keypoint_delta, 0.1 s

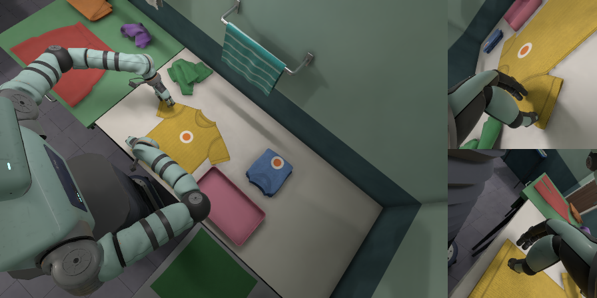R -272 1004 315, 0 100 0, -73 0 68, 27, tips 13 21 104, 18 59 105, 4 62 105. L -172 1007 543, 0 100 0, -81 0 59, 33, tips 13 -16 104, 18 -62 105, 4 -63 105. Base. Camera 1037, 9 95 31, 100 -10 0

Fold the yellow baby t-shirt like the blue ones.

R500510500505501494494501504t500495501i500504501m500501500 L500508500496500503504500498t500500500i500500500m500500500 B500500500
